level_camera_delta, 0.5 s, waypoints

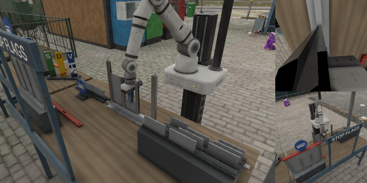R -56 561 922, 0 100 -1, -68 -1 -73, 5. Base. Camera 1415, -1 48 88, 100 3 0

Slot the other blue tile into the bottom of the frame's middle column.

R500500500500500500523 B500500500
